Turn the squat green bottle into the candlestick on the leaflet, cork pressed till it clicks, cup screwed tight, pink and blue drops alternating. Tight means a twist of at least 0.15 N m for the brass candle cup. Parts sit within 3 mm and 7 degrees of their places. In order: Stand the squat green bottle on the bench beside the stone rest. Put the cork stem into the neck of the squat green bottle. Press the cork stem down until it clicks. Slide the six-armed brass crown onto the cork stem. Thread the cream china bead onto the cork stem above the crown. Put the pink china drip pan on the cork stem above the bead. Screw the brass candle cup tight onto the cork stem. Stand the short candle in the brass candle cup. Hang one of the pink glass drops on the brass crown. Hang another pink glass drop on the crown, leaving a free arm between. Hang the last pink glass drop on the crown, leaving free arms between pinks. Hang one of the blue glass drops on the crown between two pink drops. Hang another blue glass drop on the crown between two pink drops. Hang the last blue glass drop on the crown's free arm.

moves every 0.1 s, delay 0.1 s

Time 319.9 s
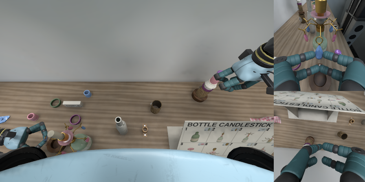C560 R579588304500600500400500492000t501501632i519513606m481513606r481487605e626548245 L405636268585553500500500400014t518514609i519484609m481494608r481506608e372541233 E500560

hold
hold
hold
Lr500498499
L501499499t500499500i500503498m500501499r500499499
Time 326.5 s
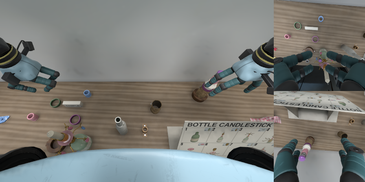C560 R579588303500600500400500492111t516436632i519563631m481563632r481437631e626548245 L419588304500600500600500505028t518522609i519478609m481478609r481522609e371547246 E500560

hold
Ri500501500
hold
hold
hold
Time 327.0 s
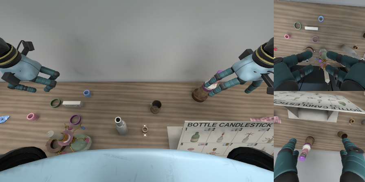C560 R579588303500600500400500492112t518434631i519566631m481566631r481434631e626548245 L419588304500600500600500505028t518522609i519478609m481478609r481522609e371547246 E500560

hold
hold
hold
hold
hold
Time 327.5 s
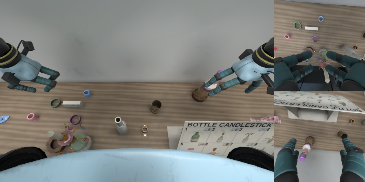C560 R579588303500600500400500492112t518434631i519566631m481566631r481434631e626548245 L419588304500600500600500505028t518522609i519478609m481478609r481522609e371547246 E500560

done
